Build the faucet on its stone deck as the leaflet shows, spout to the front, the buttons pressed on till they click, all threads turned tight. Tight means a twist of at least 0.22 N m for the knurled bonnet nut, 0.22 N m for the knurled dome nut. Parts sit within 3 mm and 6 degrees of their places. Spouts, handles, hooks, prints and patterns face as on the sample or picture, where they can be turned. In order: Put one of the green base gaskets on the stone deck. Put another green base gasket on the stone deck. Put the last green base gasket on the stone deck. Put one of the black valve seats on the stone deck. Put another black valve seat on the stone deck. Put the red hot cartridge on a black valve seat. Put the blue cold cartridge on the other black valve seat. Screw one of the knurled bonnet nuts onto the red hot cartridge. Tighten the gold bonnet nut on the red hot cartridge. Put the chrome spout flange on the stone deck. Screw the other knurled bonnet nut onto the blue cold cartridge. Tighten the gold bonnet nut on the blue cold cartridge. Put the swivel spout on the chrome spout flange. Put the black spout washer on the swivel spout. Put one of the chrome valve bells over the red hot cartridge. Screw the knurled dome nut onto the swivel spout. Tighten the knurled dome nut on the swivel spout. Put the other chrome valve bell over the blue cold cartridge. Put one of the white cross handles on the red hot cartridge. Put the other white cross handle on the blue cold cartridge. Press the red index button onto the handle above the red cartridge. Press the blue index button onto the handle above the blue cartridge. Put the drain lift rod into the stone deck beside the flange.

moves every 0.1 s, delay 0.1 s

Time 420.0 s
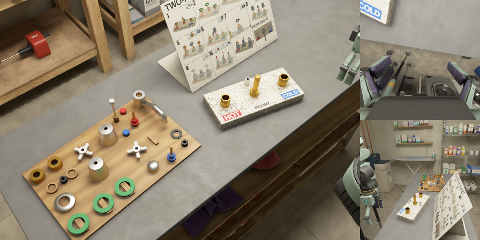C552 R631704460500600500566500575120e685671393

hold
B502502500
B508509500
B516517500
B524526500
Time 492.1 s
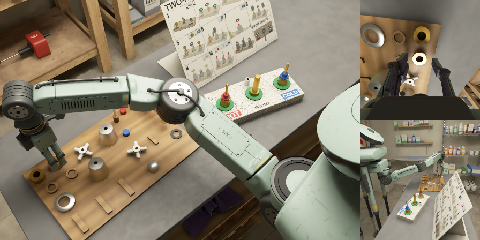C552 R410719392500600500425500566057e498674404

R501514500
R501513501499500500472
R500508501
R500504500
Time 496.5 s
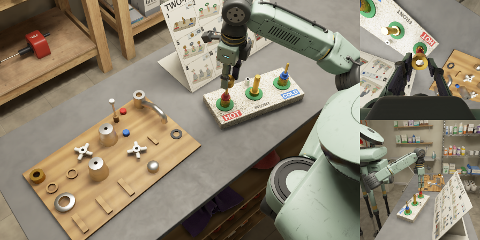C552 R534696443500600500454500411037e613671419

R500523500e506510500
R500525500e506513501
R500523500e505512501
R500518500e503509501
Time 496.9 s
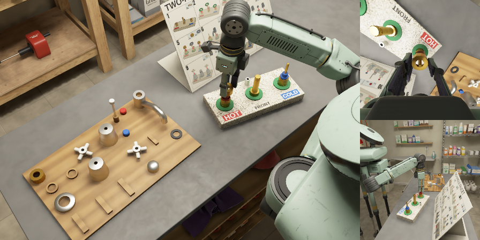C552 R534707443500600500454500411037e616677420

R500513500e503506500
R500511500
R500506500
R500503500
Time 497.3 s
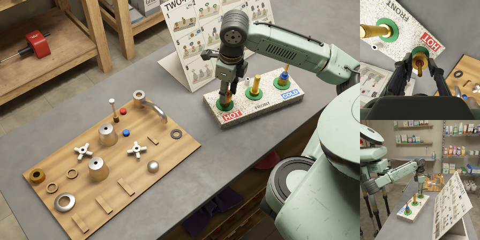C552 R534712443500600500454500411037e616679420

hold
hold
R500503500500510500500
R500503500500523500500e502493496
R500503500500538500500e503485492
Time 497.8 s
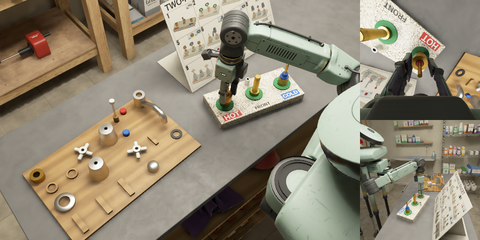C552 R534712443500600500446500416037e617679420

R500503500500549500500e502479490
R500503500500554500500e503477488
R500503500500554500500e502477488
R500503500500556500500
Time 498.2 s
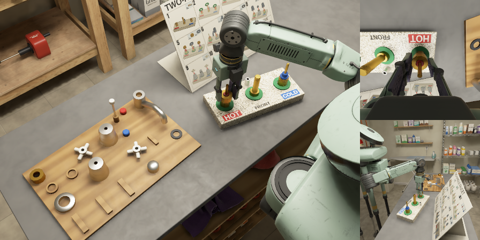C552 R534712443500600500402500480037e618668415

R500503500500555500500e500492495
R500503500500556500500e500501500
R500503500500555500500e500501500
R500503499500554500500e500503502
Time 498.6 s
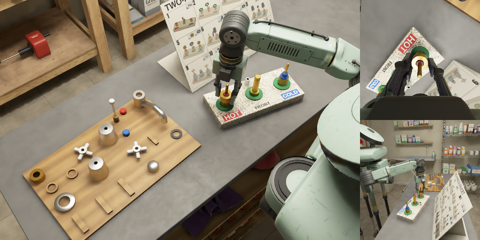C552 R534712443500600500412500547037e618666413

R499503499500556500500
R499503499500556500500e501500500
R499503499500555500500e501500499
R499503499500555500500e501502500
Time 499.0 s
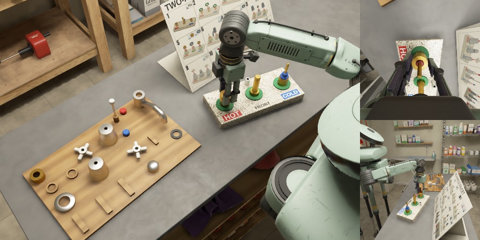C552 R534712443500600500472500596037e618666413

R499503499500556501500e501504501
R499503499500555500500e501501500
R499503499500555500500e501504502
R499503500500555500500
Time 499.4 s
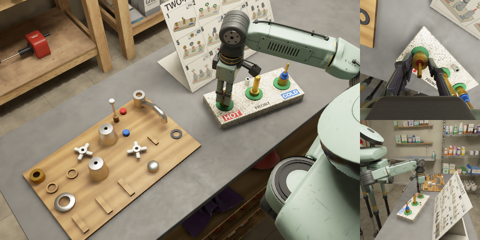C552 R534712443500600500550500587037e618666413

R499503500500555500500e500500500
R499503500500554500500e500501500
R499503500500555500500e500503501
R499503500500555500500e500503502
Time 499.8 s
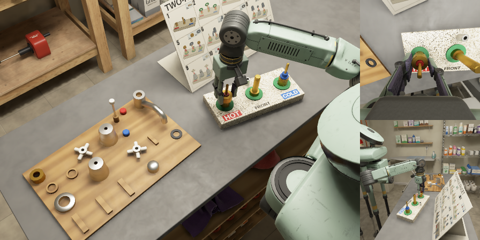C552 R534712443500600500597500525037e618666413

R499503500500555500500e500501501
R499503500500556500500e500503502
R499503500500555500500
R499503500500555500500e500501500
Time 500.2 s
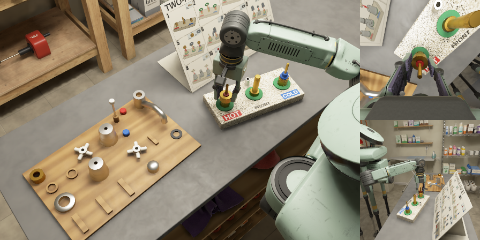C552 R534712443500600500580500440037e618666413

R499503500500556500500e498501501
R499503500500555500500e499503502
R499503500500551500500e500501501
R499503500500533500500
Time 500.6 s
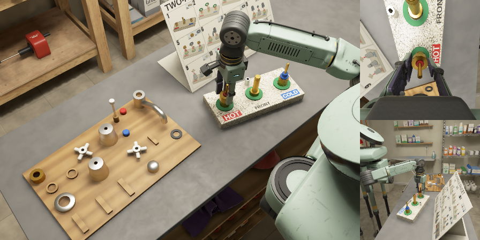C552 R534712443500600500523500403037e618666413

R499503500500512500500
hold
R499503500500501500500
hold
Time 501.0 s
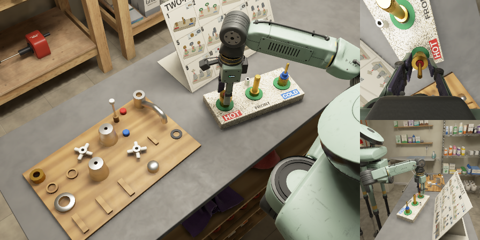C552 R534712443500600500504500400037e618666413

hold
R499503500500492500512
R499503500500482500500
R499503500500468500500
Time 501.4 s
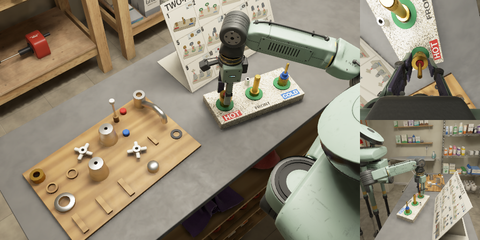C552 R534713443500600500511500401038e618666413

R500500500500455500500
R501499500500448500500e497519510
R500500500500447499500e499505503
R500500500500447500500e500496498
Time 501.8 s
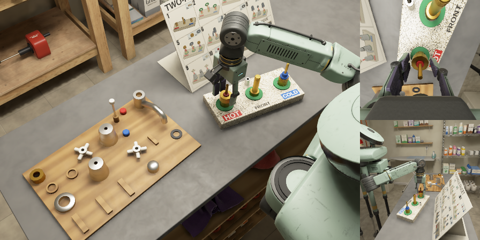C552 R534713443500600500569500428049e618674417

R500500500500447500500e500498499
R500500501500448500500e500499500
R500500500500448500500e500501501
R500500500500448500500e500500500
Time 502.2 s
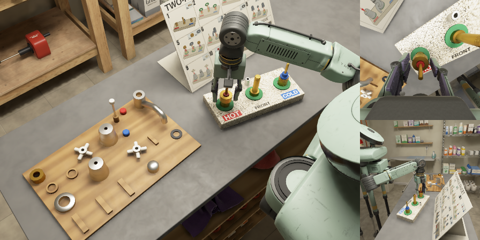C552 R534713443500600500600500497049e617674417

R500501500500447500500e500503501
R500500500500448500500e499499500
R500500500500447500500e500500500
R500500500500447500500e501499499
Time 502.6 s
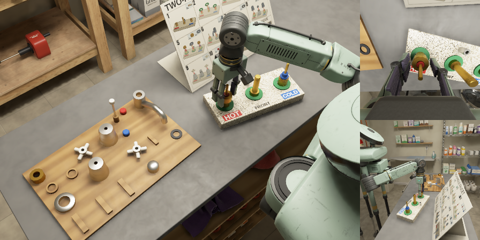C552 R534713443500600500573500568049e617674417

R500500500500448500500e500502501
R500500500500447500500e500500500
R500500500500446500500e501501500
R500500500500446500500e500495498
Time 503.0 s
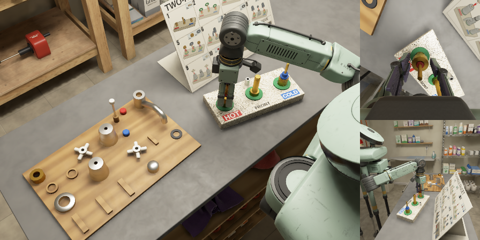C552 R534713443500600500506500600049e617674418

R500500500500446500500e500500500
R500500500500447500500e500498499
R500500500500448500500e500503501
R500500500500448500500e501499499
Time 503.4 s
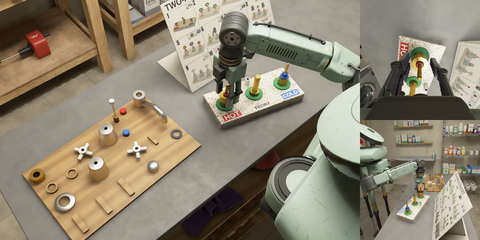C552 R534713443500600500426500568049e617674417

R500501500500448500480e500502501
R500500500500447500500e501498499
R500500500500451500500e500502501
R500500500500468500500
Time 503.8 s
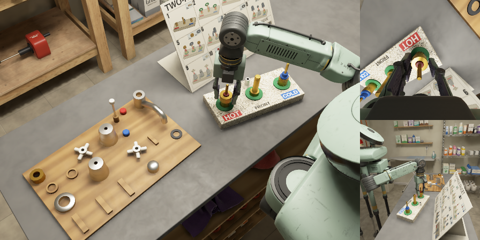C552 R534713443500600500400500508038e617674417

hold
hold
hold
R499500500500511500500
